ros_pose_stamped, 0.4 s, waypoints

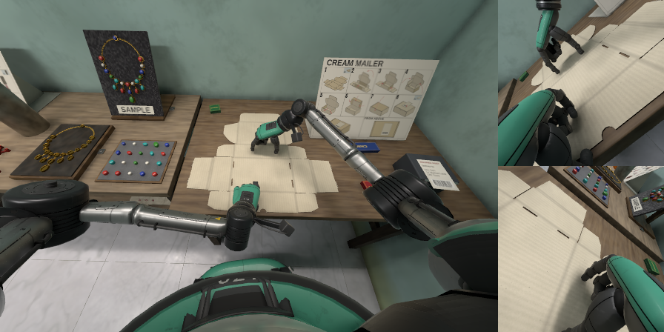R 549 -125 16, 1 1 -100, 24 97 1, 56, tips 15 -3 124, 14 92 126, 6 44 68, -9 40 60, -21 40 54. L 333 -51 1, 14 -4 -99, -96 25 -15, 32, tips 16 -14 107, 16 -78 108, 6 -44 74, -10 -40 66, -21 -39 60. Base. Head -7 49. Camera 117 -8 525, 58 -8 -81, -12 -99 1
right_pose: {position: {x: 0.5490, y: -0.1254, z: 0.0163}, orientation: {x: 0.118, y: 0.993, z: 0.005, w: 0.004}}
right_gripper: {position: 0.0556}
right_thumb: {thumb_x: 0.0149, thumb_y: -0.0027, thumb_z: 0.1243}
right_index: {index_x: 0.0145, index_y: 0.0920, index_z: 0.1260}
right_middle: {middle_x: 0.0064, middle_y: 0.0438, middle_z: 0.0677}
right_ring: {ring_x: -0.0095, ring_y: 0.0404, ring_z: 0.0599}
right_little: {little_x: -0.0208, little_y: 0.0399, little_z: 0.0543}
left_pose: {position: {x: 0.3327, y: -0.0514, z: 0.0013}, orientation: {x: -0.608, y: 0.791, z: -0.061, w: 0.042}}
left_gripper: {position: 0.0316}
left_thumb: {thumb_x: 0.0160, thumb_y: -0.0144, thumb_z: 0.1073}
left_index: {index_x: 0.0159, index_y: -0.0781, index_z: 0.1076}
left_middle: {middle_x: 0.0062, middle_y: -0.0438, middle_z: 0.0744}
left_ring: {ring_x: -0.0098, ring_y: -0.0403, ring_z: 0.0661}
left_little: {little_x: -0.0213, little_y: -0.0392, little_z: 0.0597}
base: {forward: 0.0000, left: 0.0000, turn_left: 0.000}
head: {pan: -0.117, tilt: 0.850}

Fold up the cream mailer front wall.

right_pose: {position: {x: 0.5480, y: -0.1269, z: 0.0015}, orientation: {x: 0.118, y: 0.993, z: 0.005, w: -0.001}}
right_gripper: {position: 0.0520}
right_thumb: {thumb_x: 0.0155, thumb_y: 0.0008, thumb_z: 0.1249}
right_index: {index_x: 0.0153, index_y: 0.0924, index_z: 0.1260}
right_middle: {middle_x: 0.0064, middle_y: 0.0438, middle_z: 0.0678}
right_ring: {ring_x: -0.0100, ring_y: 0.0414, ring_z: 0.0600}
right_little: {little_x: -0.0211, little_y: 0.0405, little_z: 0.0544}
left_pose: {position: {x: 0.3426, y: -0.0525, z: -0.0019}, orientation: {x: -0.611, y: 0.788, z: -0.063, w: 0.045}}
left_gripper: {position: 0.0285}
left_thumb: {thumb_x: 0.0166, thumb_y: -0.0171, thumb_z: 0.1063}
left_index: {index_x: 0.0157, index_y: -0.0782, index_z: 0.1076}
left_middle: {middle_x: 0.0062, middle_y: -0.0439, middle_z: 0.0745}
left_ring: {ring_x: -0.0092, ring_y: -0.0404, ring_z: 0.0660}
left_little: {little_x: -0.0207, little_y: -0.0388, little_z: 0.0598}
base: {forward: 0.0001, left: 0.0000, turn_left: 0.000}
head: {pan: -0.118, tilt: 0.849}
